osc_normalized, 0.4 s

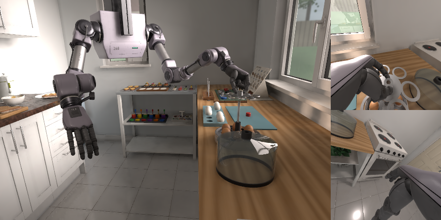R 592 -425 986, 0 0 -100, 100 0 0, 96, tips 15 -12 123, 26 105 124, 5 106 125, -16 106 122, -40 102 103. L 709 235 1093, 33 -46 -82, -73 -67 8, 9, tips 16 -30 124, 22 -63 125, 5 -45 62, -12 -43 55, -28 -40 50. Base. Camera 1246 -578 1276, -78 57 -27, 60 80 -4

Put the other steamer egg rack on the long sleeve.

[0.000, 0.000, 0.000, 0.000, 0.000, 0.000, -1.00, 0.000, 0.000, 0.000, 0.000, 0.000, 0.000, 0.000, 0.000, 0.000, 0.000, 0.000, 0.000, 0.000, 0.000, 0.000, 0.007, -0.002, -0.051, 0.002, 0.002, -0.006, 1.00, 0.000, 0.000, 0.000, 0.000, 0.000, 0.000, 0.000, 0.000, 0.000, 0.000, 0.000, 0.000, 0.000, 0.000, 0.000, 0.000, 0.000, 0.000]
